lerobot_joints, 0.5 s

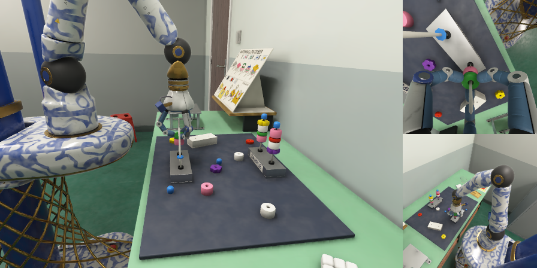R joints 33 16 25 131 -12 34 -114, 388 -58 103, 0 0 -100, -42 91 0, 27, tips 0 -21 131, 19 12 131, -18 10 131. Torso joints 507. Base. Camera 361 -712 353, 14 93 -35, 99 -14 2
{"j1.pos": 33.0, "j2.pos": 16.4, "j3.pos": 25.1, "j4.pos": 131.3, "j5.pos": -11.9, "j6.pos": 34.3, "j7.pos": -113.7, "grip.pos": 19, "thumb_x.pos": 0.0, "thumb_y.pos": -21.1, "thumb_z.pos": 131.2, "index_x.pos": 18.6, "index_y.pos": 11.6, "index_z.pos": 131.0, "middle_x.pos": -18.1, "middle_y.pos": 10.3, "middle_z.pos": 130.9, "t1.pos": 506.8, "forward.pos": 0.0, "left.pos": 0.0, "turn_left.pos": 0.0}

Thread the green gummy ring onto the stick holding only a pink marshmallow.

{"j1.pos": 33.3, "j2.pos": 15.8, "j3.pos": 25.4, "j4.pos": 131.2, "j5.pos": -11.4, "j6.pos": 34.7, "j7.pos": -114.1, "grip.pos": 21, "thumb_x.pos": 0.0, "thumb_y.pos": -23.1, "thumb_z.pos": 131.2, "index_x.pos": 19.9, "index_y.pos": 12.7, "index_z.pos": 130.8, "middle_x.pos": -19.3, "middle_y.pos": 11.5, "middle_z.pos": 131.0, "t1.pos": 506.6, "forward.pos": 0.1, "left.pos": -0.1, "turn_left.pos": 0.0}
